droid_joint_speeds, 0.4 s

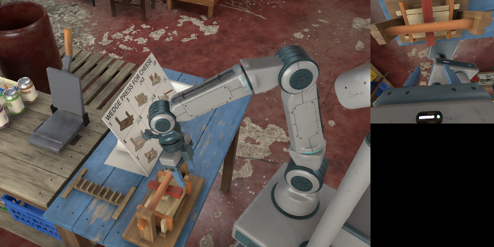R joints -12 13 35 105 2 80 30, 321 277 1046, -29 -9 -95, 29 -96 0, 60. Torso joints 459. Base. Camera -80 753 1888, 46 -54 -71, -76 -65 0

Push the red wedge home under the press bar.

done
